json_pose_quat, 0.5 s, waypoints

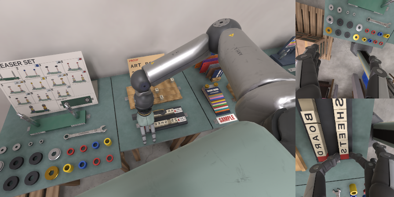R 368 -122 859, -7 1 -100, -98 16 7, 19, tips 0 -20 144, 23 77 145, 0 17 147, -23 78 145. L 347 445 1176, 0 0 -100, 0 -100 0, 126, tips 0 76 145, 23 -74 147, 0 -74 147, -23 -74 147. Base. Head -23 56. Camera 119 -26 1511, 51 -22 -83, -39 -92 0
{"right": {"position": [0.368, -0.122, 0.859], "rotation": [0.025, 0.649, -0.760, -0.027], "gripper": 0.019, "thumb": [0.000, -0.020, 0.144], "index": [0.023, 0.077, 0.145], "middle": [0.000, 0.017, 0.147], "ring": [-0.023, 0.078, 0.145]}, "left": {"position": [0.347, 0.445, 1.176], "rotation": [0.001, 1.000, -0.001, -0.001], "gripper": 0.126, "thumb": [0.000, 0.076, 0.145], "index": [0.023, -0.074, 0.147], "middle": [0.000, -0.074, 0.147], "ring": [-0.023, -0.074, 0.147]}, "base": [0.000, 0.000, 0.000], "head": [-0.402, 0.978]}

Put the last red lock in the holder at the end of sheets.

{"right": {"position": [0.367, -0.122, 0.868], "rotation": [0.026, 0.648, -0.760, -0.028], "gripper": 0.031, "thumb": [0.000, -0.026, 0.145], "index": [0.023, 0.079, 0.144], "middle": [0.000, 0.022, 0.147], "ring": [-0.023, 0.080, 0.144]}, "left": {"position": [0.347, 0.444, 1.177]}, "head": [-0.400, 0.977]}
